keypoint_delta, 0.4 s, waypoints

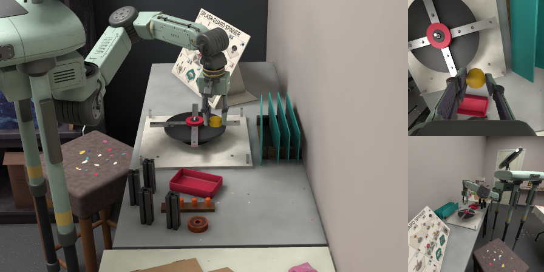R 22 778 1570, 3 100 8, 97 0 -25, 38. Base. Camera 908, -1 47 88, 100 2 0

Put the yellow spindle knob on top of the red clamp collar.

R453485585529500486457501517 B500500500
